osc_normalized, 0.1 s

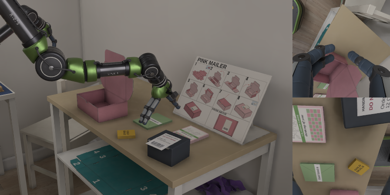R 620 -450 913, 0 1 -100, -100 -6 -1, 126, tips 0 -103 127, 12 103 129, -12 100 130. L 519 246 1065, 25 1 -97, 88 42 23, 25, tips 0 22 145, 12 -20 147, -12 -21 147. Base. Camera -295 -1392 1481, 62 70 -35, 75 -66 0

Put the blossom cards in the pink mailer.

[0.003, -0.002, -0.001, 0.000, 0.000, 0.000, -1.00, 0.000, 0.000, 0.000, 0.000, 0.000, 0.000, 0.000, 0.000, 0.000, 0.002, -0.001, -0.001, 0.000, 0.000, 0.000, 0.59, 0.000, 0.000, 0.000, 0.000, 0.000, 0.000, 0.000, 0.000, 0.000, 0.106, 0.031, -0.018]
